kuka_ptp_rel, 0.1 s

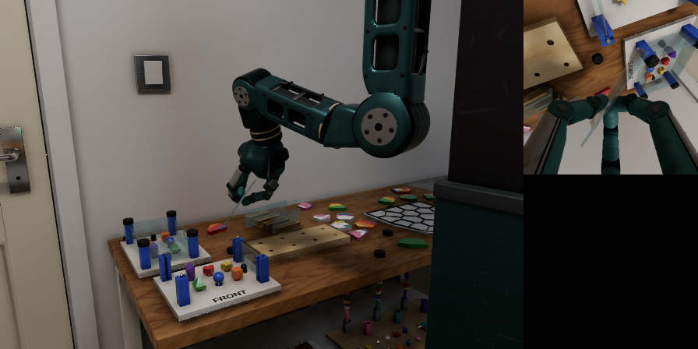R joints -13 -8 117 -19 -111 -24, 408 34 145, 57 8 -82, 65 57 51, 2, tips 0 -12 152, 7 4 150, -7 4 150. Torso joints 806. Base. Camera -283 516 381, 77 -60 -22, -62 -78 -3

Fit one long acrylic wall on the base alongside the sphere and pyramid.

PTP_REL {A1 -3.12, A2 -0.23, A3 0.42, A4 -4.22, A5 -0.01, A6 -6.92}
GRIP(0.0)
